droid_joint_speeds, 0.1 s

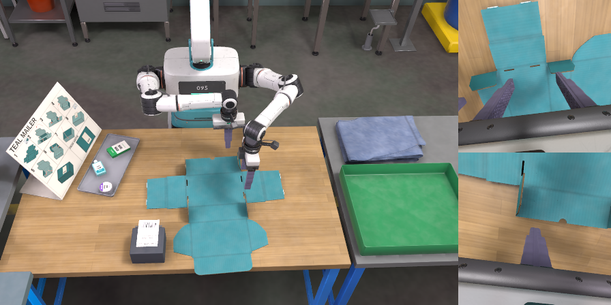R joints 109 -5 -88 87 -71 92 -90, 343 105 93, 0 0 -100, 4 -100 0, 0. L joints 120 24 -116 68 -57 88 -50, 554 166 127, 0 -7 -100, 100 5 0, 90. Torso joints 211. Base. Camera 1663 7 1491, -67 5 -74, 5 100 2

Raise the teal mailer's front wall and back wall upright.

[0.00, 0.00, 0.00, -0.01, 0.00, 0.00, -0.01, 1.00, -0.13, -0.16, 0.02, -0.38, -0.06, 0.00, -0.19, 0.29, 0.000, 0.000, 0.000, 0.00]
